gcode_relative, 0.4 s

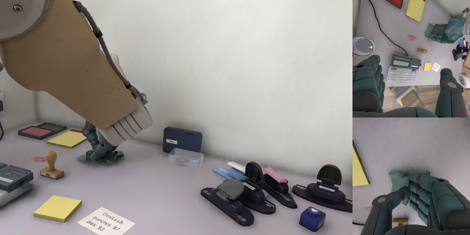R 590 -465 40, 3 3 -100, -79 -61 -4, 0, tips 0 -14 179, 43 7 183, 14 7 183, -14 7 183, -43 6 183. L 598 -119 270, -15 -40 -91, -40 -81 42, 156, tips 0 97 180, 43 -93 183, 14 -93 183, -14 -93 183, -43 -93 183. Camera -293 -282 426, 86 -43 -29, -43 -90 7

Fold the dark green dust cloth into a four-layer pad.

T1 G91 G1 X8.1 Y7.1 Z-4.6 A-1.2 B1.2 C0.0 S0.0
T2 G91 G1 X0.3 Y0.3 Z-0.1
